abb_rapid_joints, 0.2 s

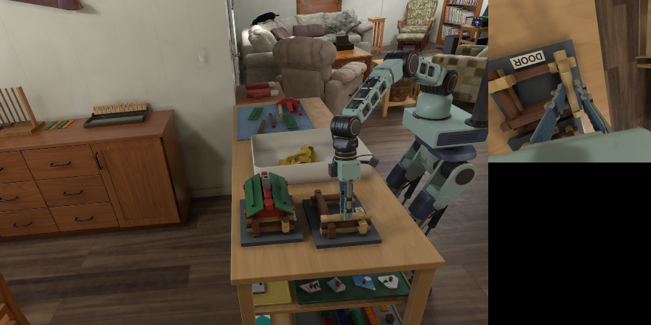R joints -35 62 8 52 3 58 37, 549 481 98, 0 22 -98, 0 98 22, 23. Torso joints 389. Base. Camera 847 1285 764, 1 -87 -49, -100 3 -9
MoveAbsJ [-35.4,62.1,8.1,52.1,3.4,58.0,37.3], vmax, fine, tool0;
g_MoveTo 22.7;
Set_torso [388.6];
Set_base [0.0,0.0,0.0];

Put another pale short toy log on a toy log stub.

MoveAbsJ [-35.5,62.6,8.0,52.3,3.4,57.3,37.2], vmax, fine, tool0;
g_MoveTo 0.0;
Set_base [-0.2,0.1,0.0];
